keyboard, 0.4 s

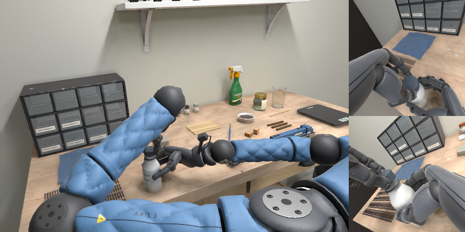R -91 430 608, -81 34 -48, -51 0 86, 46, tips 17 12 123, 26 74 125, 6 74 124, -15 74 121. L -95 357 598, 12 94 32, 97 -5 -22, 16, tips 17 -22 123, 25 -64 125, 6 -45 64, -14 -43 57. Camera 498, -2 39 92, 100 5 0

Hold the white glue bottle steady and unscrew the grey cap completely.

R> x15 L> f2 x15
